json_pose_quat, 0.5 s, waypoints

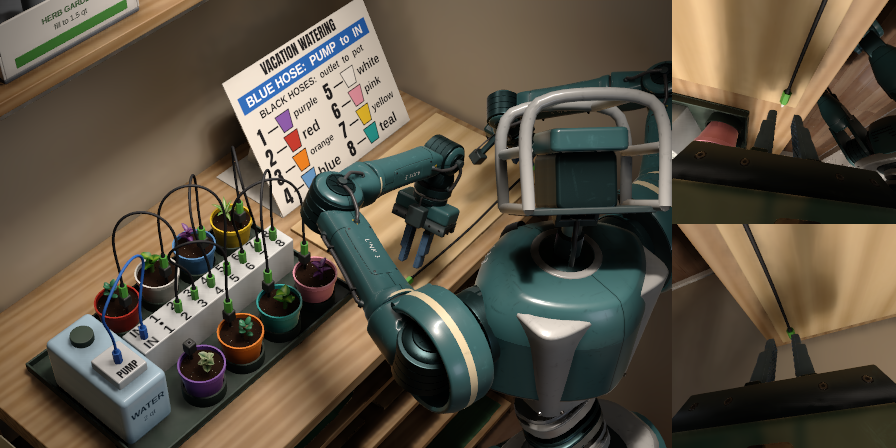R 489 -372 76, 9 -46 -88, 98 20 0, 22. L 393 -17 75, -14 38 -91, -94 -33 1, 22. Base. Camera -673 876 1488, 60 -40 -69, -56 -83 1
{"right": {"position": [0.489, -0.372, 0.076], "rotation": [0.187, 0.616, 0.750, -0.152], "gripper": 0.022}, "left": {"position": [0.393, -0.017, 0.075], "rotation": [0.117, -0.798, 0.566, 0.172], "gripper": 0.022}, "base": [0.000, 0.000, 0.000]}

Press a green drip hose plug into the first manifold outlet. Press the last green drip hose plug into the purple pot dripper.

{"right": {"position": [0.503, -0.398, 0.069], "rotation": [0.218, 0.577, 0.771, -0.160]}, "left": {"position": [0.398, -0.028, 0.070], "rotation": [0.138, -0.782, 0.578, 0.190]}}
